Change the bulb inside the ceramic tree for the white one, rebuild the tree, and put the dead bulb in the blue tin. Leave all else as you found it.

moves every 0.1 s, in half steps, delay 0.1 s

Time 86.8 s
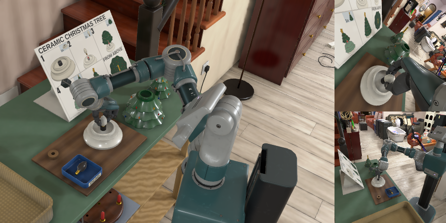C541 R469750515499600500563500577019t515530624i524563625m506564625r489542556l478542551e527689525

R501498497500504500500
Rt501510498i499495499m500492497
Rt501510498m500493498
Rt501508498i500496499m500495498
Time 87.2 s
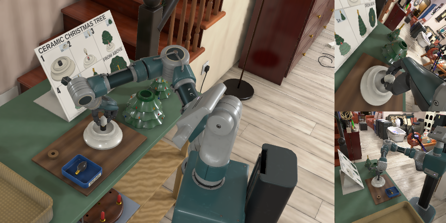C541 R469750515500600500568500573020t515529624i524563625m506564625r490543556l478542551e526690525

Rt500503499i500499499m500498499e502492499
R501500497500498500500t500499500i500501500m499500500
Rt500499500m500501500e504488498
R501500497500494500500t500498500i500502500m500502500
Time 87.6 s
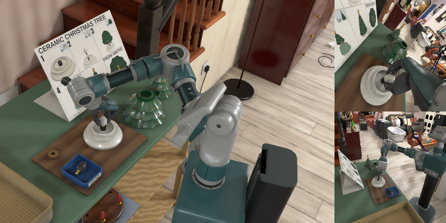C541 R469750515500600500568500574022t515528624i524565625m505565626r490543556l478542551e526688525

R501498497500476500500t500497500i500502500m500502500e514490502
R502498499500450500500t500495500i500506500m500505500r500499501l500500501
R502498499500420500500t500494500i499507500m500506500r500498503l501498503
R502498499502398499500i500505500r501497504l501497504
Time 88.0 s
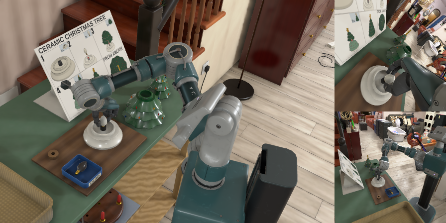C541 R469750515500600499541501591032t515523624i524570626m506570626r490542557l478542552e531687526

R502498499502388499500i500502500m501502500r500499506l500499504
R502498499500386500500l500500502
R502498499500384500500r500499503l500500502
R502498499500384500500r500500502
